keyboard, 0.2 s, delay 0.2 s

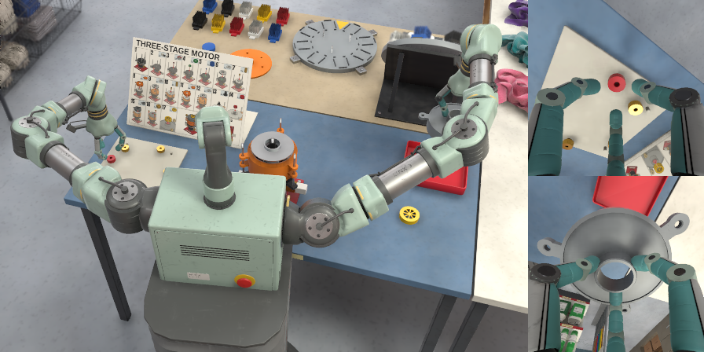R 514 1065 1200, 0 100 0, 91 0 -42, 43, tips 0 -30 145, 25 14 145, -26 15 145. L -505 1346 1361, 0 100 0, -74 0 67, 44, tips 0 30 147, 26 -15 146, -26 -15 147. Base. Camera 2211, 0 74 68, 100 0 0

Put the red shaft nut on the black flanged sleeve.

R> x15 L> f7
